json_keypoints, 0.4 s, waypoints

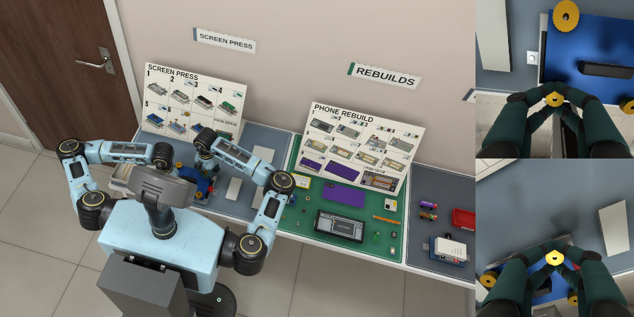R 441 17 52, 0 0 -100, -37 -93 0, 0, tips 19 -5 131, 19 5 131, -19 6 131, -19 -5 130. L 339 137 52, 0 0 -100, 10 -99 0, 0, tips 19 5 130, 19 -6 131, -19 -6 130, -19 5 130. Base. Camera -315 -275 1399, 53 12 -84, 27 -96 3
{"right": {"points": [441.1, 16.9, 171.5, 444.4, 26.5, 51.6, 437.0, 7.9, 51.5], "thumb": [18.7, -5.2, 130.8], "index": [18.6, 5.4, 130.8], "middle": [-18.6, 5.6, 131.1], "ring": [-18.6, -5.0, 130.5]}, "left": {"points": [338.7, 136.8, 171.6, 339.6, 127.3, 51.6, 337.5, 147.2, 51.7], "thumb": [19.3, 4.8, 130.1], "index": [18.6, -6.0, 130.5], "middle": [-18.6, -5.8, 130.1], "ring": [-18.6, 5.3, 130.4]}, "base": [0.0, 0.0, 0.000]}

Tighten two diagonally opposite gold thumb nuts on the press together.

{"right": {"points": [440.9, 16.9, 172.0, 450.9, 18.9, 52.0, 431.1, 15.9, 52.0], "thumb": [18.1, 6.8, 124.8], "index": [18.6, -13.5, 120.6], "middle": [-18.6, -14.4, 120.1], "ring": [-18.6, 13.1, 120.7]}, "left": {"points": [339.0, 137.7, 172.3, 330.5, 131.4, 52.4, 347.1, 143.5, 52.3], "thumb": [18.9, -6.2, 124.7], "index": [18.6, 11.7, 120.8], "middle": [-18.6, 11.2, 121.0], "ring": [-18.6, -12.6, 120.4]}}
